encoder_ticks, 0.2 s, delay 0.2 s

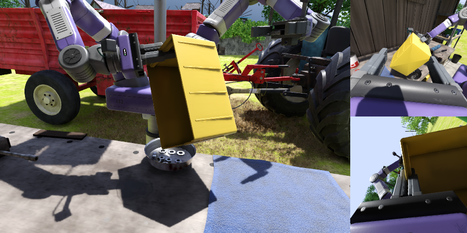R joints 0 51 19 101 70 74 97, 386 156 313, -35 92 16, 47 33 -82, 7. L joints -23 -27 -85 114 44 87 51, 240 403 370, 72 -69 -7, -70 -71 -9, 94. Torso joints 292. Camera 910 291 355, -91 -20 -37, -23 97 3
2048,2628,2269,3192,2844,2886,3149,7,1784,1737,1080,3342,2545,3032,2630,94,292

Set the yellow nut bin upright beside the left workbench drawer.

1916,2590,2258,3155,2792,2754,3178,0,1785,1737,1081,3342,2545,3033,2630,94,292
